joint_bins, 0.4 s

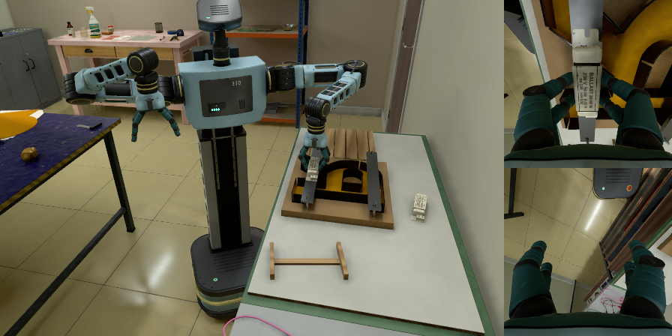R joints 129 73 -96 125 -62 109 146, 337 -269 316, 0 0 -100, 0 100 0, 112, tips 19 -66 131, 19 66 131, -19 66 131, -19 -66 131. L joints 105 80 -111 136 -93 83 117, 340 267 111, 0 0 -100, 48 88 0, 30, tips 18 22 131, 19 -24 131, -19 -24 131, -19 22 131. Torso joints 692. Base. Camera 1443 -224 794, -84 20 -50, 25 97 -3

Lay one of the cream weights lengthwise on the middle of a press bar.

128 128 128 128 128 128 128 255 128 128 128 128 128 128 128 128 128 128 128 128 127 128 127 127 127 127 128 64 128 153 140 128 91 150 128 92 149 128 163 149 128 128 128 128
